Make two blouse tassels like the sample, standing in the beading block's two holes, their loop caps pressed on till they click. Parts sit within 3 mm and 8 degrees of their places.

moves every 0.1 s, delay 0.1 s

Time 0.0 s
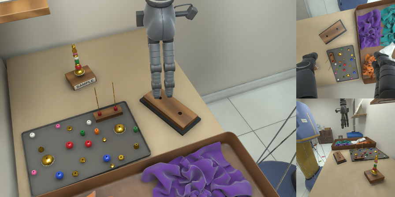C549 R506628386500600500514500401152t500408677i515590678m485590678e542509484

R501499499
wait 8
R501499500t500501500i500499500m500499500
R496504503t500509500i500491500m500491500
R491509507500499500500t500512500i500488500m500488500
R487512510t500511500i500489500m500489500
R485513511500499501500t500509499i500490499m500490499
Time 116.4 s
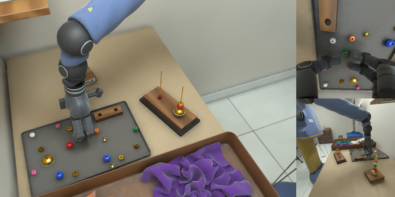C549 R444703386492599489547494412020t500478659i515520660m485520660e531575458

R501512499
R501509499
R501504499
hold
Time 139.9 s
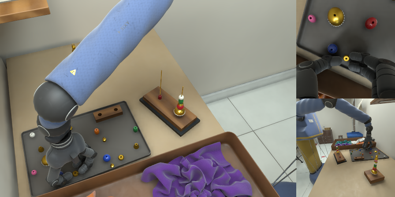C549 R445708351500600500567500574017t500480659i515519661m485518660e523574414

hold
hold
hold
Rt500506500i500494500m500495500
hold
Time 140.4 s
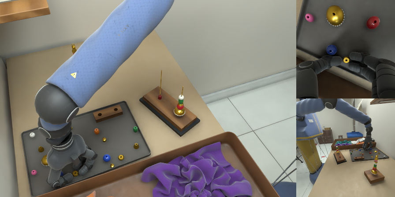C549 R445710351500600500567500574016t500480659i515519661m485518660e523575414

Rm500495500
Rt500504500i500494500m500495500
Rt500499500i500494500m500495500
Rm500500499
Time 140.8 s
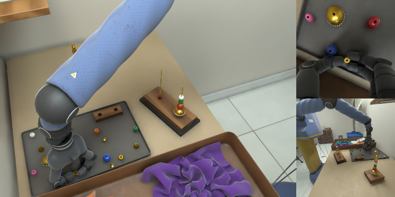C549 R445710351500600500567500574006t500485659i515513661m485514660e523575414

Rt500500499i500499499m500499499
Rt500504498m500498498
R502494499t500503499i500500499
R502485499
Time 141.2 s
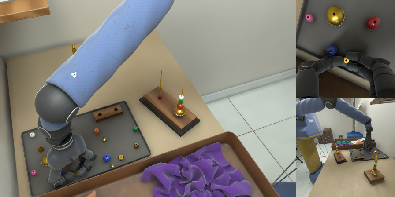C549 R445709351500600500567500574004t500485658i515510660m485513660e523575414

R502477500500501500500
R504472501500503500500
R511469506500506500500
R522470512500508500500
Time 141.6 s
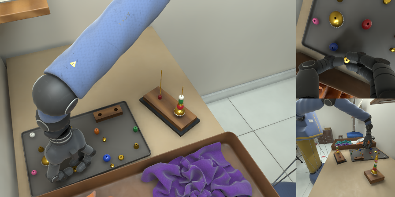C549 R446699352500600500570500572003t500486658i515510660m485513660e524567420

R530470518500510500500t500502499
R536473522500512499500m500497499
R539474523500512499500i500499499
R540475524500511499500e512485542
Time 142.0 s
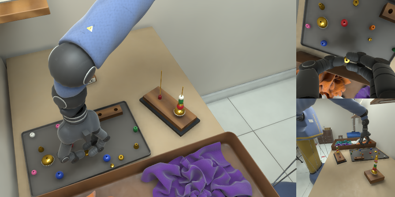C549 R459687360499600500580501560003t500486658i515510660m485512660e528559440

R540475523500511499500e513485539
R541477524500512498500e514490539
R542479525500512498500e516491540
R541480525500512499500
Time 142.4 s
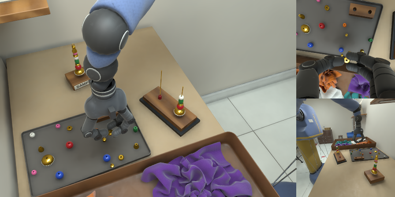C549 R475678370499600500589501546003t500486658i515510660m485512660e533553455

R542482526500512498500
R543484526500512498500
R544486526501512499500
R544488526501511499500e522486531
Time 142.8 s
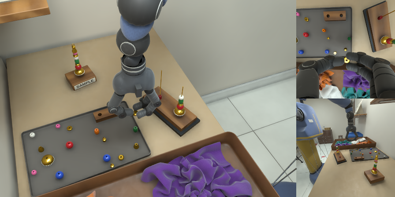C549 R493670382499600499596502529003t500486658i515510660m485512660e542550474

R544489526500511498500e524479528
R545490526500512498500e524489530
R545493526500512498500e524500533
R543494526500511498500e524504532
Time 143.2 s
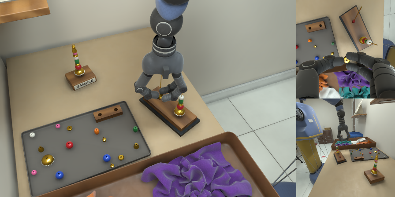C549 R512665394498600500599502512003t500486658i515510660m485512660e553544488

R536494522501509499500e521504528
R527496516501507499500e516504520
R517498509500505499500e511503513
R508498503
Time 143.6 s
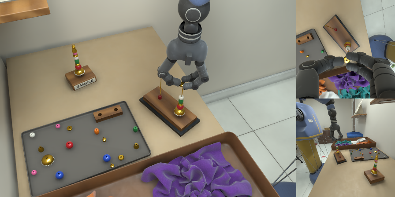C549 R527663404499600500600501498003t500486658i515510660m485512660e562544501

hold
R501499499501500499500
hold
hold
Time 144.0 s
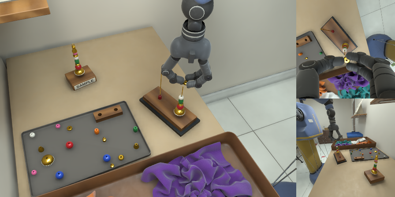C549 R529663405500600500600500496003t500486658i515510660m485512660e563544502

R499501500506500502500
R497504501510500504500e483484472
R498505499510500504500e484481471
R499504499507500503500e489486479
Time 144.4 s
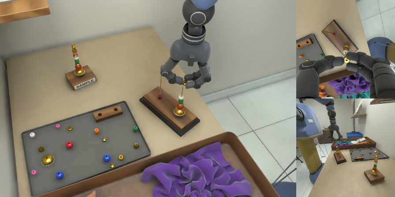C549 R528665406496599509600504496003t500486658i515510660m485512660e557538492

R501503500e495495489
R501502501501500501500
R501503501
R501504499
